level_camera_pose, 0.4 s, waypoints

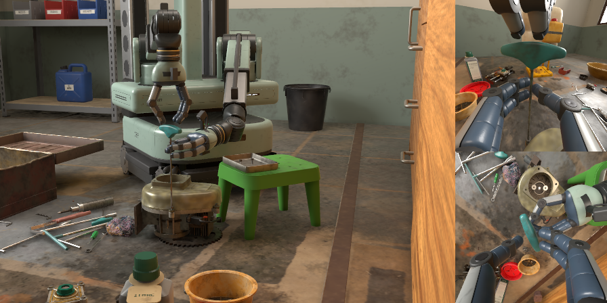R -152 220 1451, 0 100 0, 89 0 45, 25, tips 0 -21 145, 12 20 147, -12 21 147. L -147 309 1456, -67 11 -74, -74 0 67, 0, tips 0 9 146, 12 -8 147, -12 -9 147. Camera 585, 0 21 98, 100 0 0
R462555613500600500589500545025t500500500i500500500m500500500 L463577614433511426426500567000t500500500i500500500m500500500

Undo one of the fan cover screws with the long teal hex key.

R462554613500600500585500447025t500499500 Lt500493497i500505498m500504499
